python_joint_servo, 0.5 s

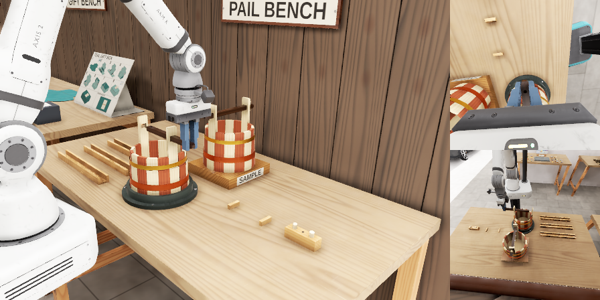R joints 9 17 120 -1 43 -87, 486 -73 197, 0 -1 -100, -98 21 0, 15. Torso joints 506. Base. Camera -257 -725 547, 76 55 -35, 59 -81 1
arm.servo_j([0.165, 0.299, 2.100, -0.016, 0.742, -1.516])
arm.gripper.move(0.015)
torso.move(0.506)
base.move(0.000, 0.000, 0.000)

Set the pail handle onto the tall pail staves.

arm.servo_j([0.155, 0.301, 2.098, -0.009, 0.742, -1.510])
arm.gripper.move(0.000)
